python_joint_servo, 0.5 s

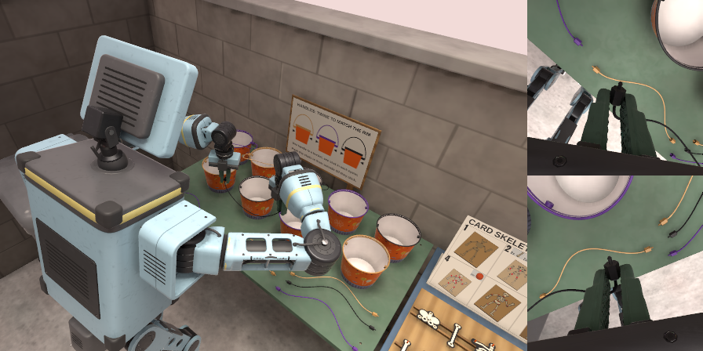R joints 92 58 -70 112 87 -102 72, 431 -303 252, 0 -1 -100, -34 -94 1, 12. L joints 98 5 -78 86 84 -101 105, 444 -38 251, -1 0 -100, 43 -90 0, 12. Torso joints 491. Base. Camera -306 -652 1081, 66 39 -64, 54 -84 5
right.servo_j([1.605, 1.020, -1.224, 1.953, 1.523, -1.776, 1.255])
right.gripper.move(0.012)
left.servo_j([1.717, 0.091, -1.367, 1.494, 1.463, -1.759, 1.827])
left.gripper.move(0.012)
torso.move(0.491)
base.move(0.000, 0.000, 0.000)

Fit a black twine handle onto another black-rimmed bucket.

right.servo_j([1.674, 0.808, -1.267, 1.676, 1.481, -1.786, 0.423])
right.gripper.move(0.000)
left.servo_j([1.746, 0.093, -1.367, 1.376, 1.467, -1.757, 1.152])
left.gripper.move(0.000)
torso.move(0.490)
